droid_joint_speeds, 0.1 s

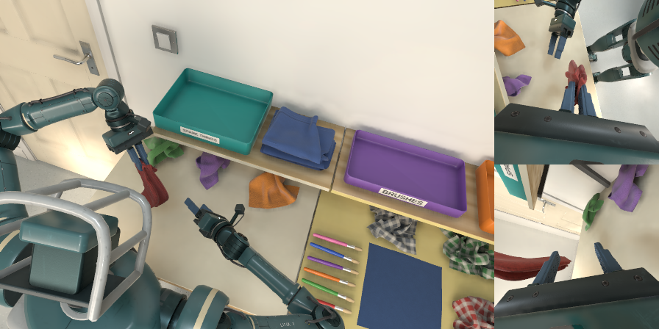R joints 44 56 -68 131 -153 21 -91, 418 -33 196, 52 81 -26, 38 -49 -78, 66. L joints 116 41 -87 99 134 -92 -51, 382 100 391, -20 -37 -91, -90 43 2, 8. Torso joints 325. Base. Camera -83 -305 1167, 59 14 -80, 33 -94 7

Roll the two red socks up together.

[0.00, 0.00, 0.00, 0.00, 0.00, -0.01, 0.00, 0.40, -0.03, -0.27, 0.19, -0.47, 0.29, -0.33, -0.38, 0.93, 0.001, 0.000, 0.000, 0.00]
